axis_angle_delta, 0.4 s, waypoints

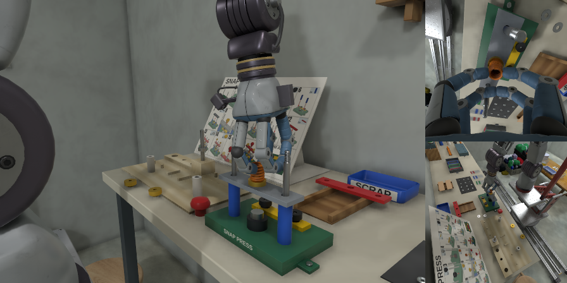R 671 8 945, 5 -13 -99, 95 32 1, 18, tips 19 -17 130, 18 17 130, -18 5 130, -18 -5 130. Camera 325 -316 1104, 57 79 -22, 81 -59 -2

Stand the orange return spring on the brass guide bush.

position: 0.0 0.0 0.1; gripper: 1.9; thumb: 0.0 -0.1 0.0; index: 0.0 0.1 0.0; middle: 0.0 0.1 0.0; ring: 0.0 -0.1 0.0
